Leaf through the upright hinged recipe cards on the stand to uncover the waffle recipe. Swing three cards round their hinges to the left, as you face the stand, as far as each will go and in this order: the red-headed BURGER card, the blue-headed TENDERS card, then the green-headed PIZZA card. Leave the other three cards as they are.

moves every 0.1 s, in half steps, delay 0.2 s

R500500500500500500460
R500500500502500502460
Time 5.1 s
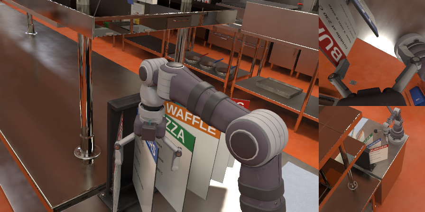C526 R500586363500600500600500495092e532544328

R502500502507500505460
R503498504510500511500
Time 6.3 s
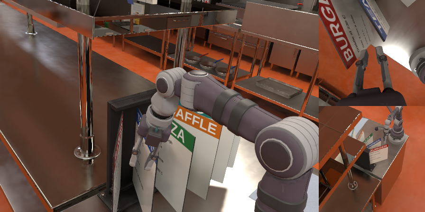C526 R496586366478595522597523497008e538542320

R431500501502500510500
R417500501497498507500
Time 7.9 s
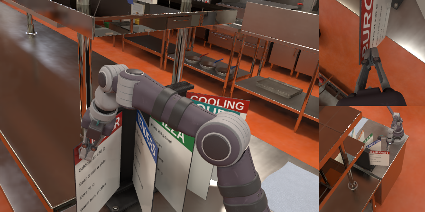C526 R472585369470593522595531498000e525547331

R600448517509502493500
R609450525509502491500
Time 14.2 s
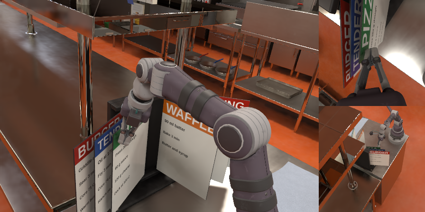C526 R488583382476593529597525498000e530545332

R536428446500500500540
R530436445498500500540
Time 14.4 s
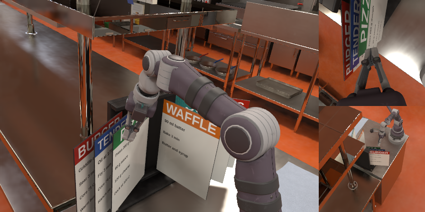C526 R491578379476593529597525499000e533544329

R524446446498500502540
R517458455498500502540
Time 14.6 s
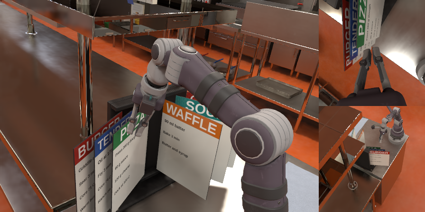C526 R494572375476593530597525499013e534543325

R514468461498500502540
R509478470498500500540
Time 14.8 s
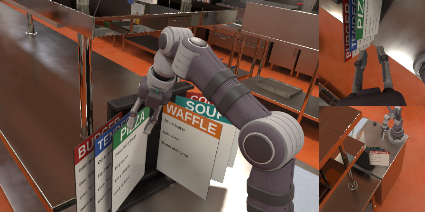C526 R496567370475592529597526498030e536542323

R509484478498500498540
R504492487500500498540
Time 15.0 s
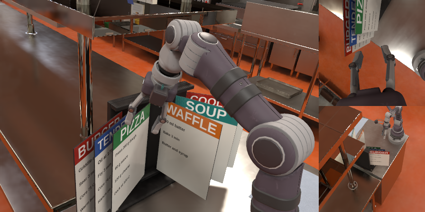C526 R497565367474592528596527499048e537542321

hold
hold
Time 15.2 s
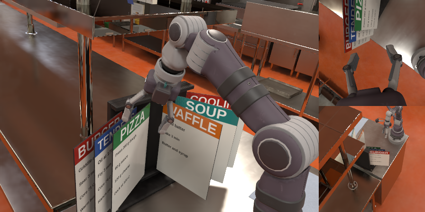C526 R498563366475593528596527498066e538542321

hold
hold
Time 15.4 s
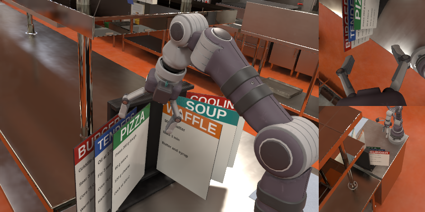C526 R498563365475593528596526498083e538542321

hold
hold
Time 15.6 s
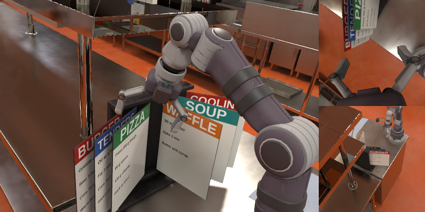C526 R498563365475593528596526498092e538542321

hold
hold
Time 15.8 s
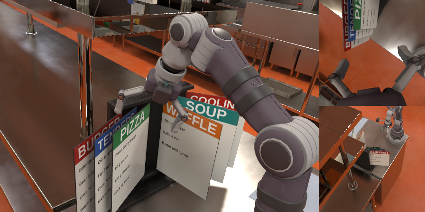C526 R498563365475593528596526498092e538542321

hold
hold
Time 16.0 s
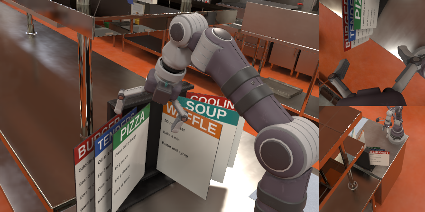C526 R498563365475593528596526498092e538542321

hold
hold
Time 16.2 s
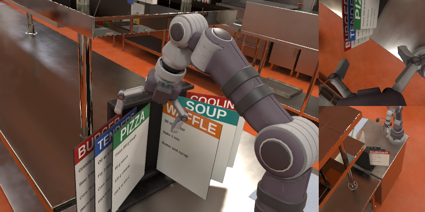C526 R498563365475593528596526498092e538542321

hold
hold
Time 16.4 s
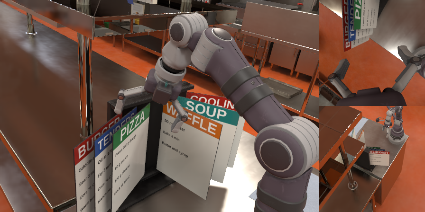C526 R498563365475593528596526498092e538542321

done
